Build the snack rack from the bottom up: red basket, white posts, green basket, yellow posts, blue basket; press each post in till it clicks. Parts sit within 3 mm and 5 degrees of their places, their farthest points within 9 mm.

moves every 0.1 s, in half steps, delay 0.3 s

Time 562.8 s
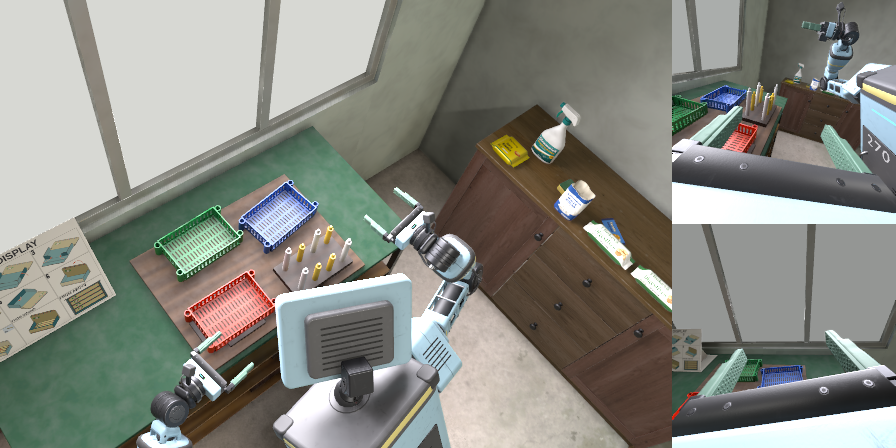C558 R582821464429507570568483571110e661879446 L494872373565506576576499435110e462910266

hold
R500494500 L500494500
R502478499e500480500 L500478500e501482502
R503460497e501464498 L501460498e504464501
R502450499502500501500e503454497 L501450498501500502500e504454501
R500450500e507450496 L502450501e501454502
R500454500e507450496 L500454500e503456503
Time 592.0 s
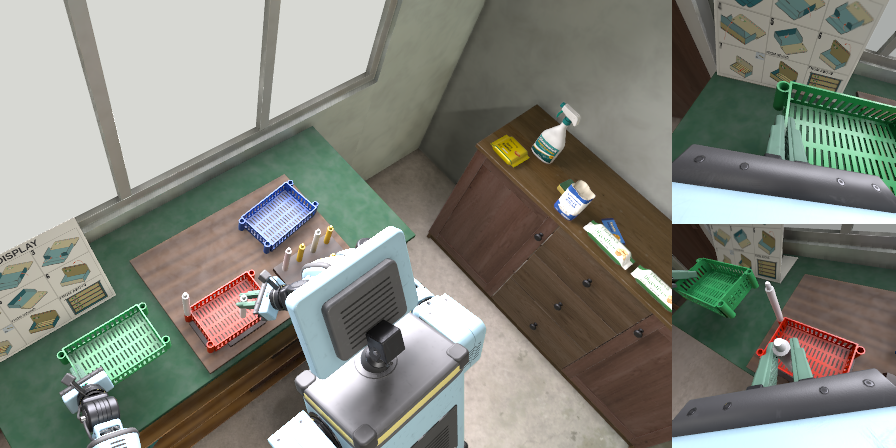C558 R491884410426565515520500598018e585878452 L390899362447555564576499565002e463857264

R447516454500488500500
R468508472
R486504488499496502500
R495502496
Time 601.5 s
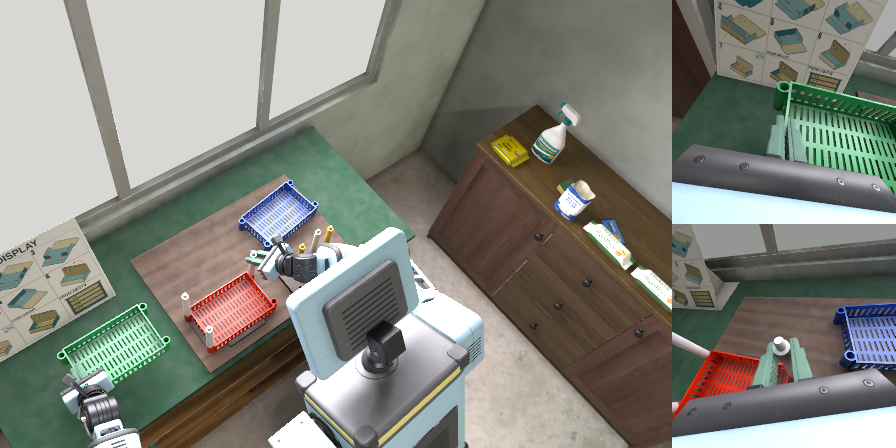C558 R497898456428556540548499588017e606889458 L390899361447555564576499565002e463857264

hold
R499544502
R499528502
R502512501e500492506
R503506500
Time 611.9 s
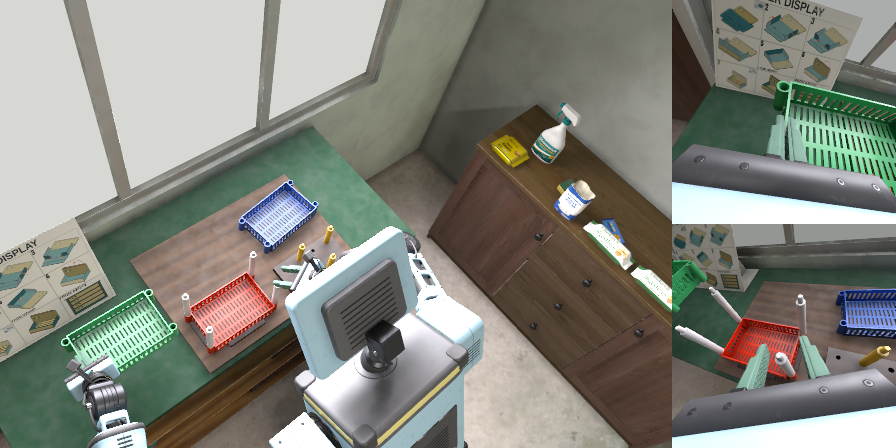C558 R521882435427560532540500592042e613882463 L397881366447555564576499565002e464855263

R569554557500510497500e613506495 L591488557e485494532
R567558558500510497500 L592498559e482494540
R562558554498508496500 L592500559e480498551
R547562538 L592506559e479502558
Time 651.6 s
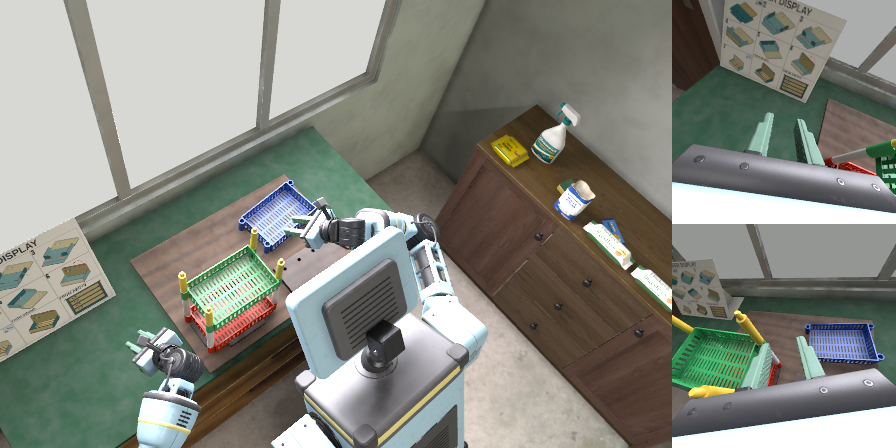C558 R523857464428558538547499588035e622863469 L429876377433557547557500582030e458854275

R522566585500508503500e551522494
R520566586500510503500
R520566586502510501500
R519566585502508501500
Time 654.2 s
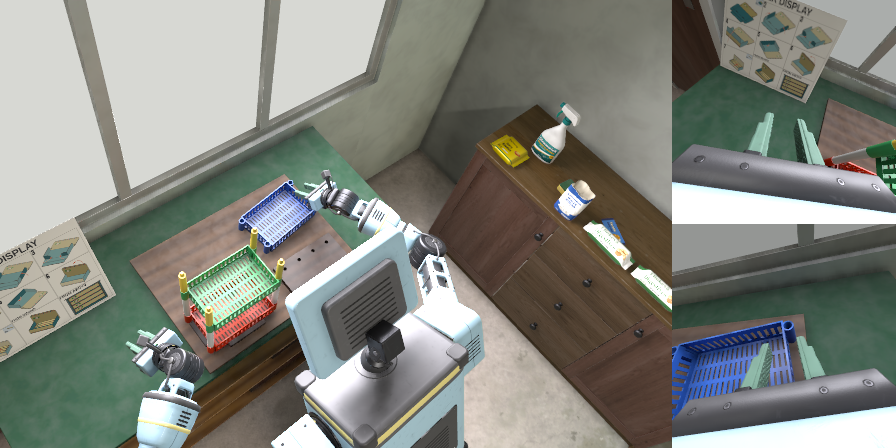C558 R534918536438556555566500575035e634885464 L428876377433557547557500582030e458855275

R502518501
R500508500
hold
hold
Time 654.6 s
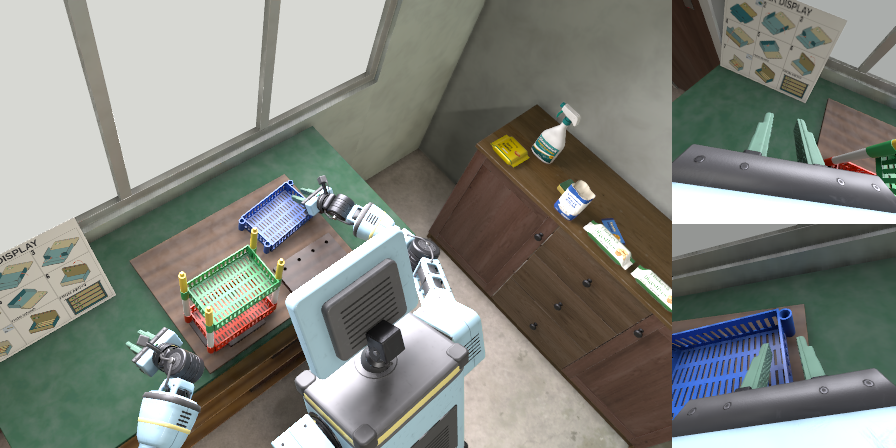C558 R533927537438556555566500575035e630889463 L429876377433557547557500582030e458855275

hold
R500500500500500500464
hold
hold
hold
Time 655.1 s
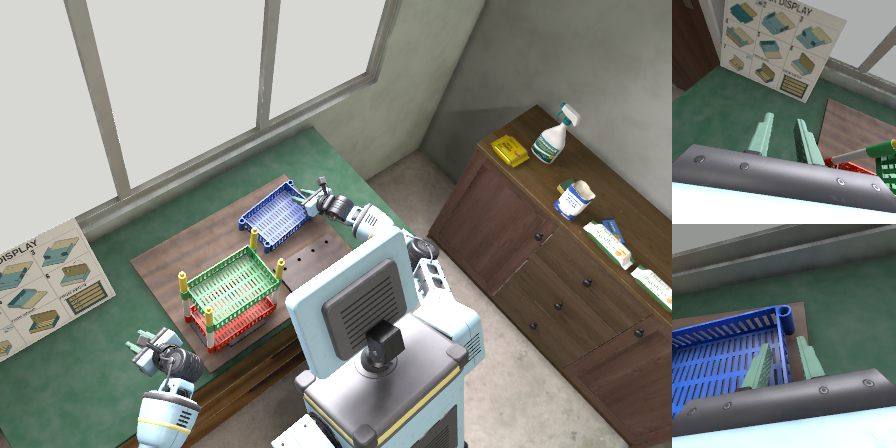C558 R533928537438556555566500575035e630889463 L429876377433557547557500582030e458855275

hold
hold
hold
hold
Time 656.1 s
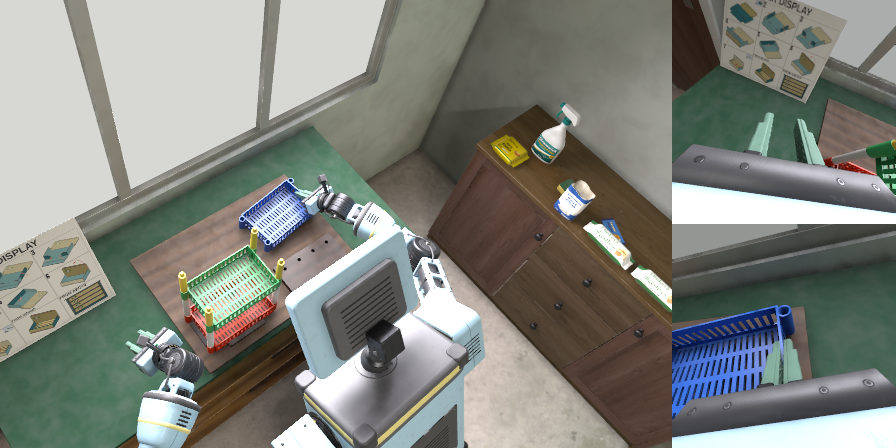C558 R533923537438556555566500575002e631888463 L428876377433557547557500582030e458855275

R491398477500502500500e505462512
R493400475
R491396477
R491400477
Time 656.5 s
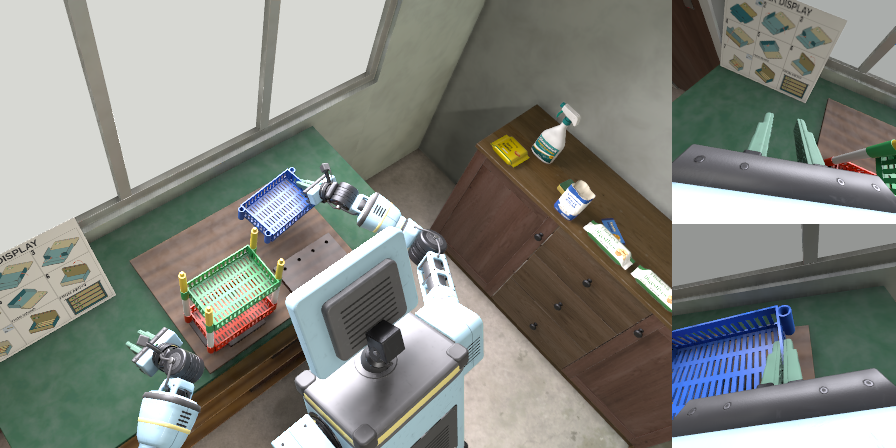C558 R532902534438556555566499575002e634880466 L429876377433557547557500582030e458855275

R491398477
R493398478
R493398475499502502500
R493398475
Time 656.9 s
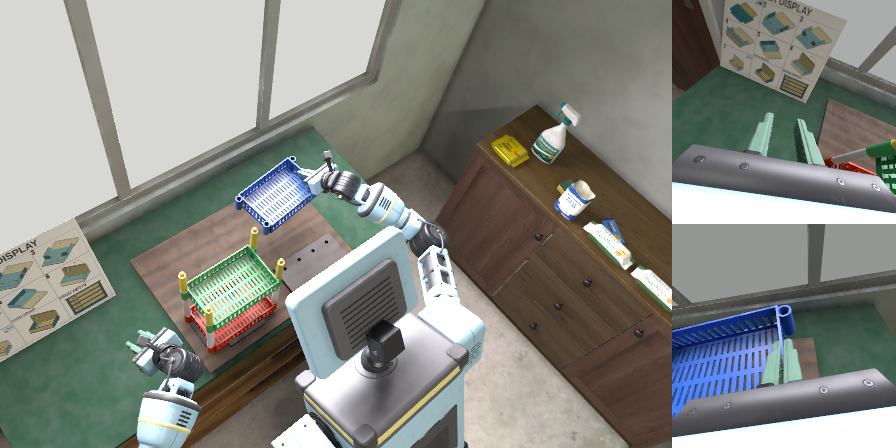C558 R531880528439556556567499574002e633872468 L428876377433557547557500582030e458855275

R491398474
R491402471500502500500
R485414456e473450501
R478428436500502500500
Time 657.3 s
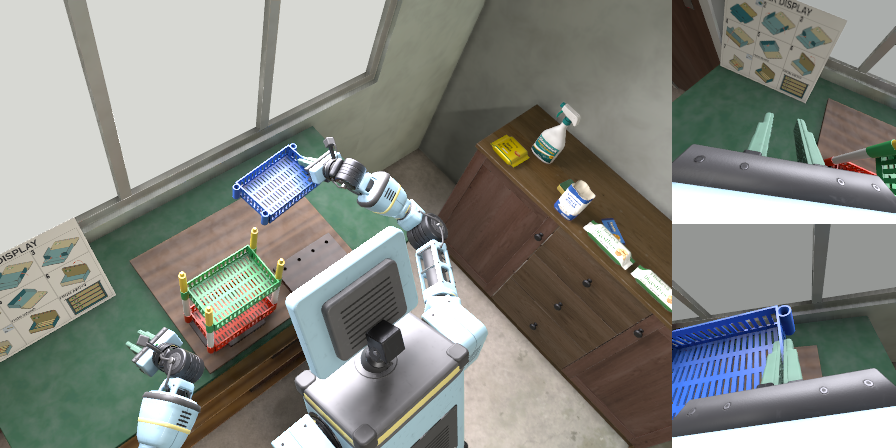C558 R529854522439556556568500574002e627861470 L429876377433557547557500582030e458855275

R473456418499502502500
R469480407499504502500
R469496404500504500500
R469500402500504500500
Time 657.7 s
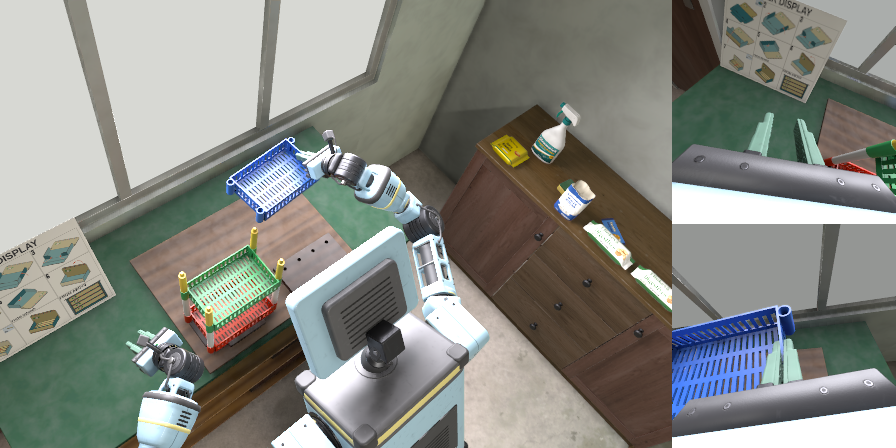C558 R525840511440556557569500573002e622853470 L429876377433557547557500582030e458855275

R469504399
R467504400499504502500
R469504402
R469504402498504499500
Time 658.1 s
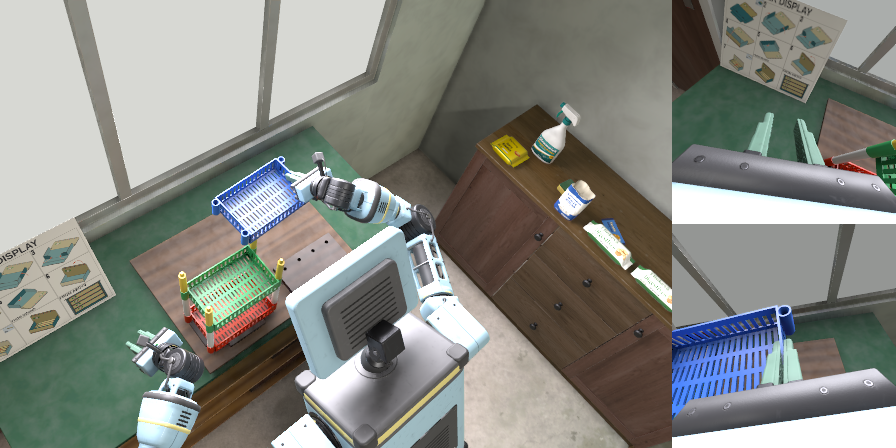C558 R518839487442555560571500570002e612851468 L428876377433557547557500582030e458855275

R469502402498504499500e443470477
R467502400e453446475
R469502404499502502500e463430473
R472504413499504502500e461434469
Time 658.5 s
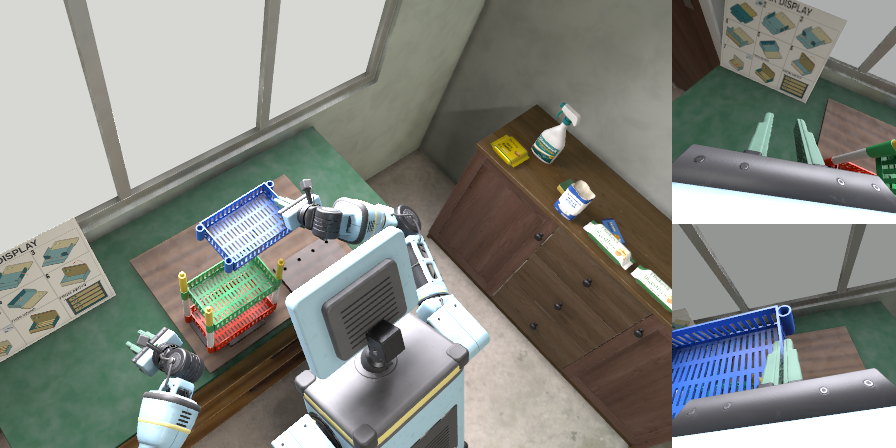C558 R511839468444556561574500568002e603849465 L429876377433557547557500582030e458855275

R481504436e473452474
R489502461e483464480
R494500482498500499500e491482489
R498500493e495496496
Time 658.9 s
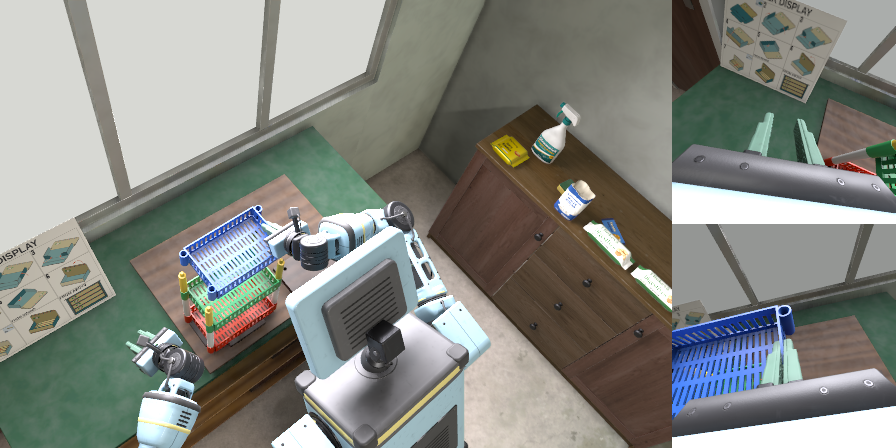C558 R505840448445555563575500566002e594836459 L429876377433557547557500582030e458855275

Re500498500 Le500494500
hold
hold
hold
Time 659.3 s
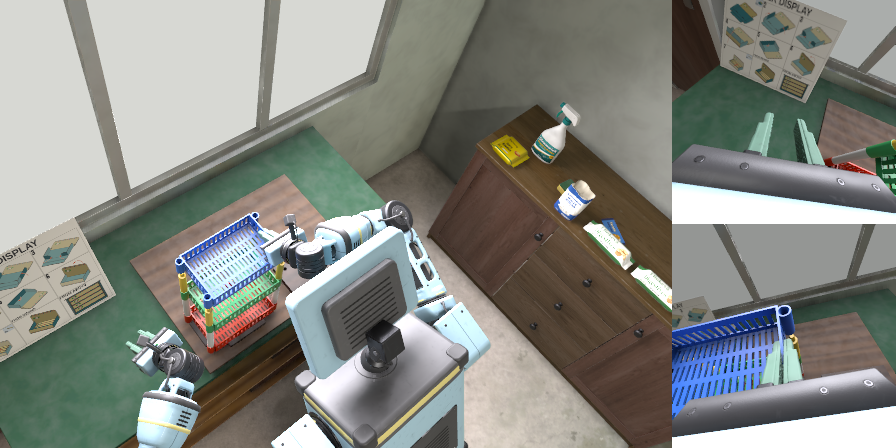C558 R504840444446556563575500566002e591831456 L429876377433557547557500582030e458855275

hold
R502508501
R504516501500502503500
R504520501
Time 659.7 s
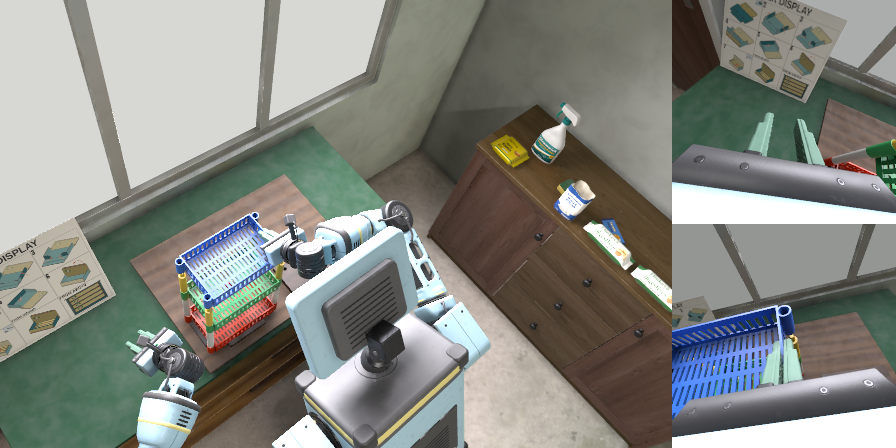C558 R504840444446556563575500566002e591831456 L429876377433557547557500582030e458854275

R502518501
R500518500
R500518500
R500518500500500500500
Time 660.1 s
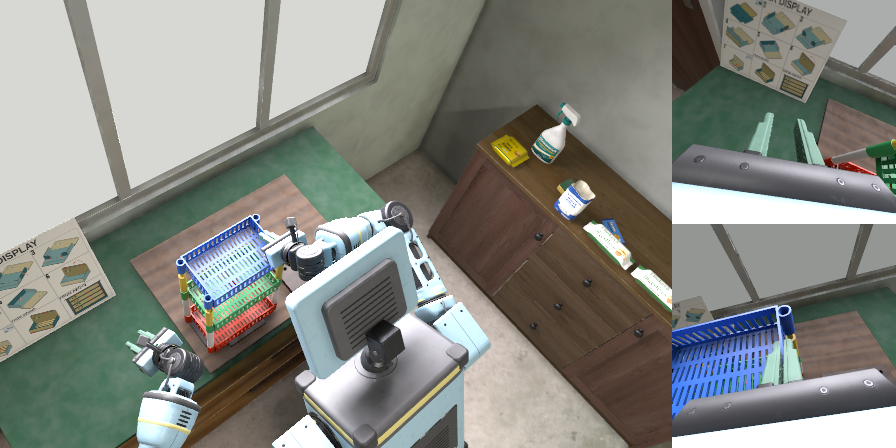C558 R505844445446555563576500565002e592833457 L429876377433557547557500582030e458854275

R500518500
R500524500501500498500
R500520500
R500514500501500498500
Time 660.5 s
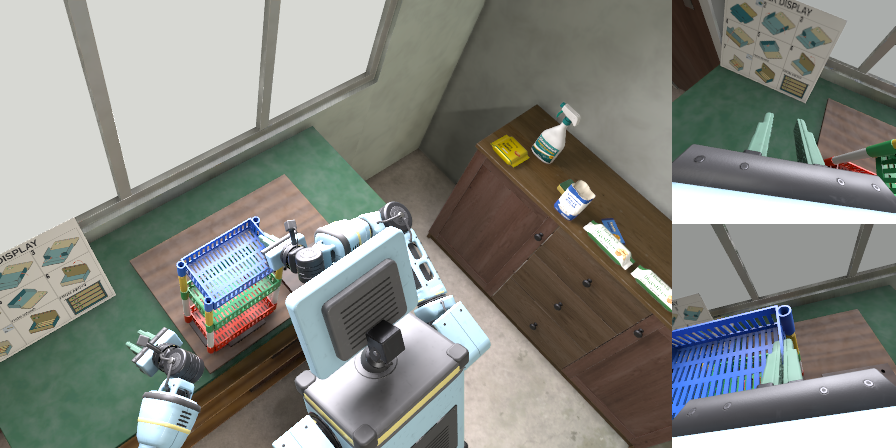C558 R505847444446555563576500565002e592835458 L429876377433557547557500582030e458854275

hold
hold
hold
hold
R499506502500500500500
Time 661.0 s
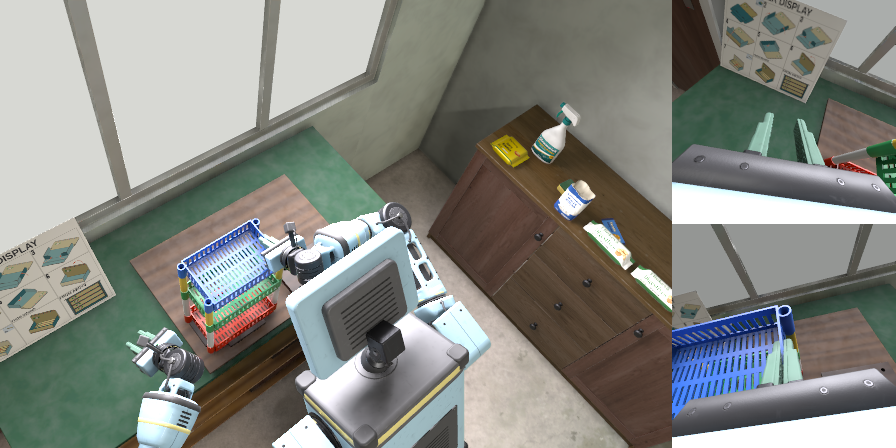C558 R505849444446555564576500565002e592836458 L429876377433557547557500582030e458854275

R499500502500500500528
hold
hold
hold
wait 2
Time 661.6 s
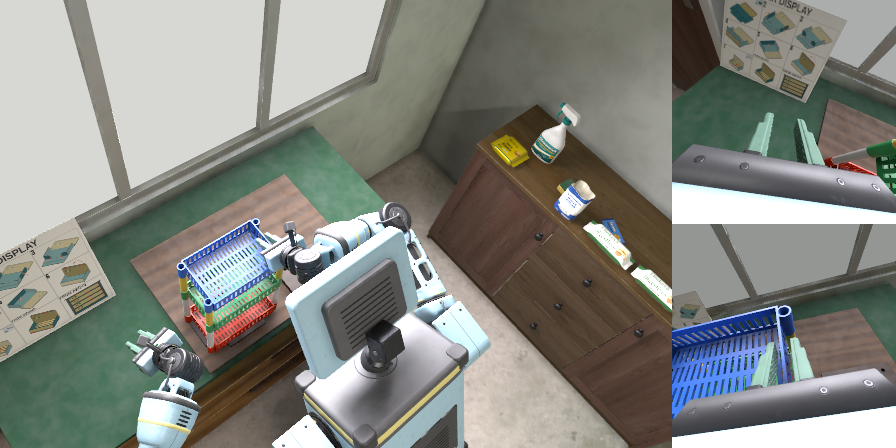C558 R504849445446555564576499565026e592836458 L429876377433557547557500582030e458854275

R500486500
R500470500
R503452500
R512442505
R537446516
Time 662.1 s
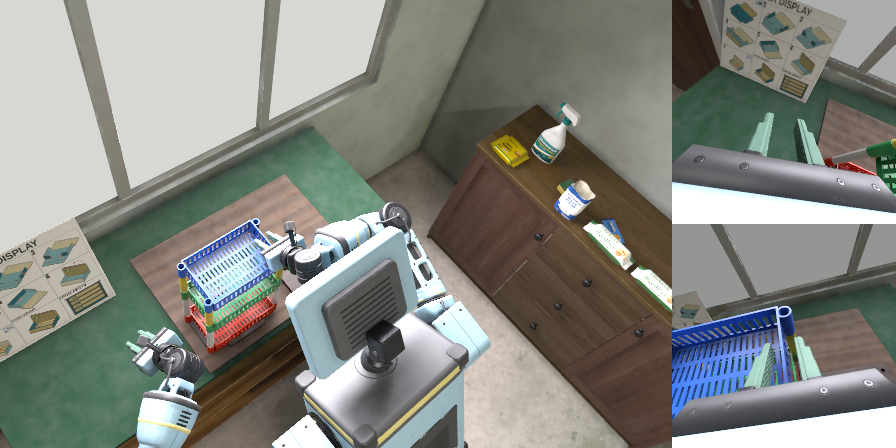C558 R504848445446555564576499565030e591835458 L429876377433557547557500582030e458854275

R562462530e565470522
R579478537e589472529
R587488541e594490532
R587492541
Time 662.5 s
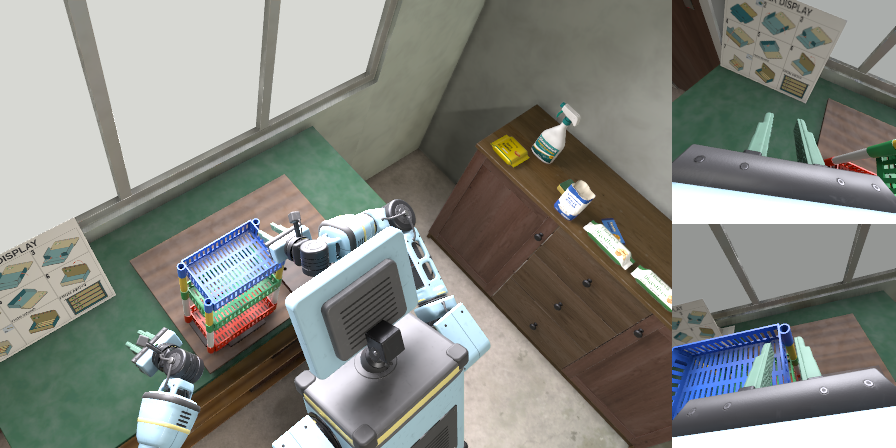C558 R508836446446555564576499565030e594830458 L428876377433557547557500582030e458854275

R587494541500500500500
R585494539
R578492536
R557494526
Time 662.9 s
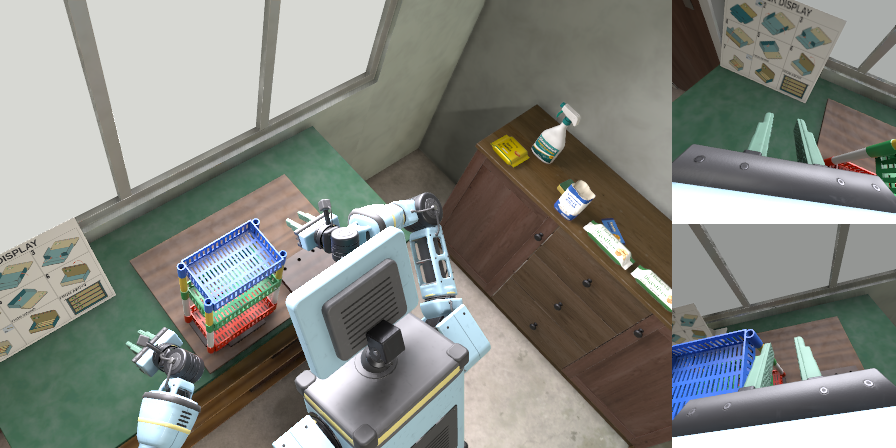C558 R526832454446555564576500565030e614827464 L429876377433557547557500582030e458854274

R534498516
R513500506
hold
R500500500
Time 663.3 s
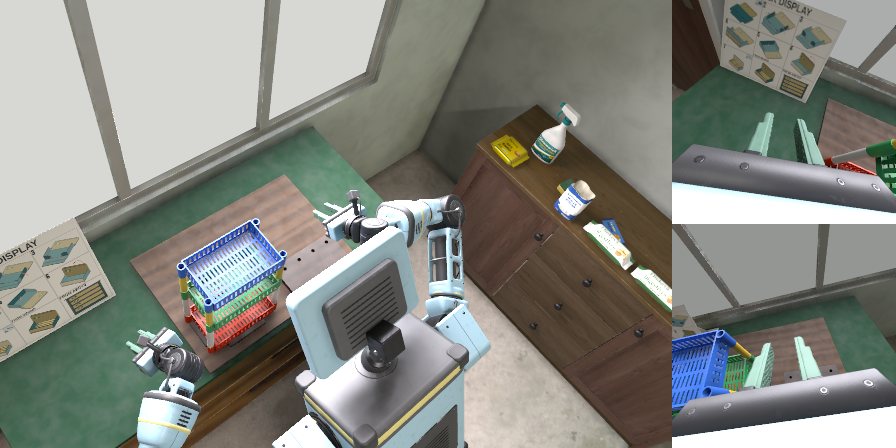C558 R544831462446555563576500565030e633831467 L429876377433557547557500582030e458854274

hold
hold
hold
hold
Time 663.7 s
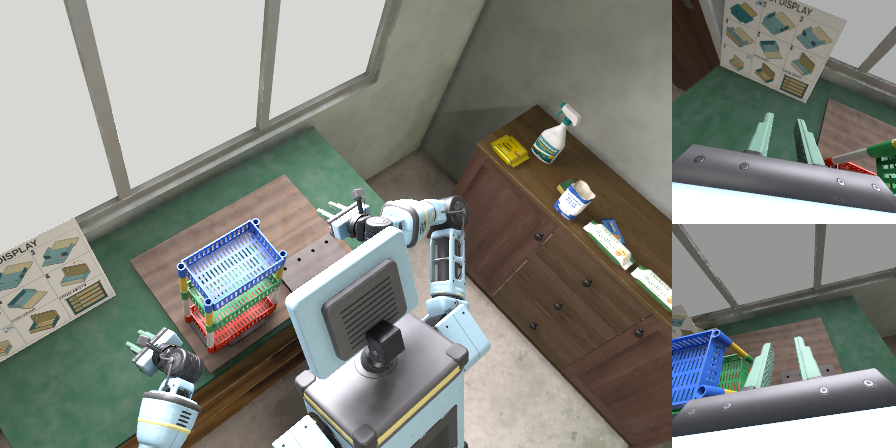C558 R545831463446555563576500565030e633831467 L428876377433557547557500582030e458854275

hold
hold
hold
hold
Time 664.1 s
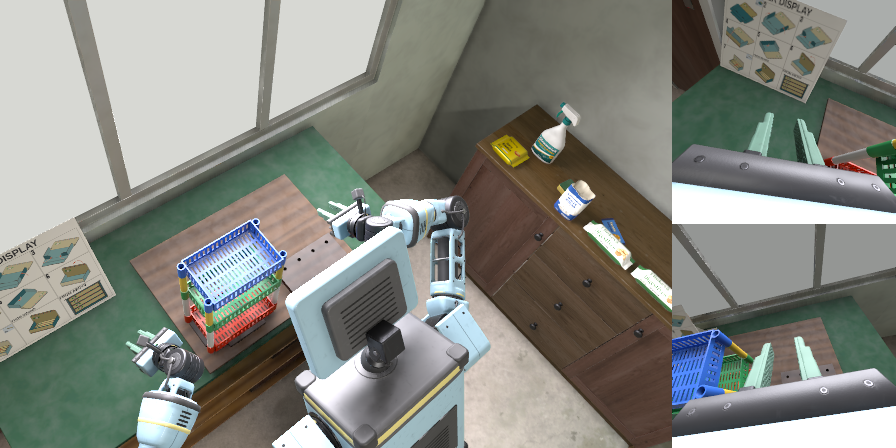C558 R545831463446555563576500565030e633831467 L429876377433557547557500582030e458854275

hold
hold
hold
hold
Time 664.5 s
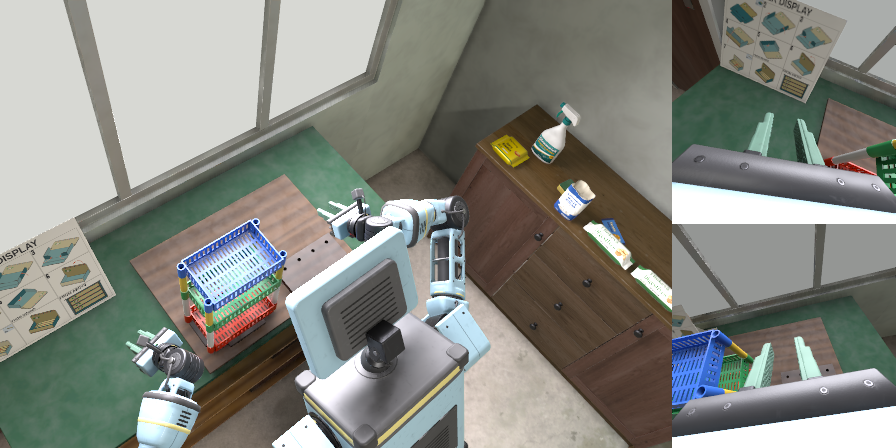C558 R545831463446555563576500565030e633831467 L429876377433557547557500582030e458854275

done
